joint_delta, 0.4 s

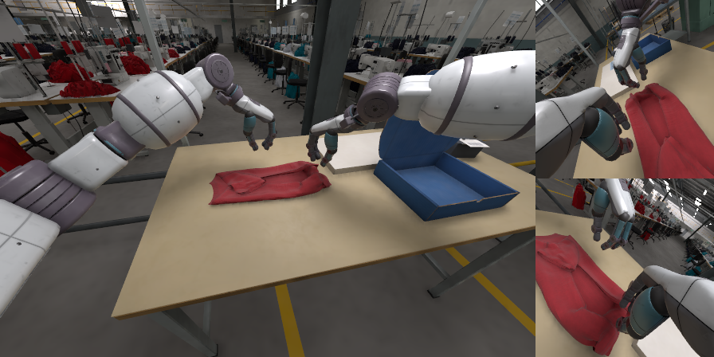R joints -25 113 59 115 80 -49 32, 734 -297 91, 0 -1 -100, 93 36 0, 21, tips 22 37 153, 30 78 154, 5 79 155. L joints 114 19 -62 80 91 -77 -26, 814 -105 123, 0 -1 -100, -14 99 -1, 18, tips 21 -39 153, 30 -77 154, 6 -77 154. Torso joints 290. Base. Camera 258 -17 430, 76 -15 -63, -20 -98 0

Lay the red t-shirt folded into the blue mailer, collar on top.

R502497502501506504489501t500500500i500500500m500501500 L500507503504503496499501t500500500i500500500m500500500 B500500500
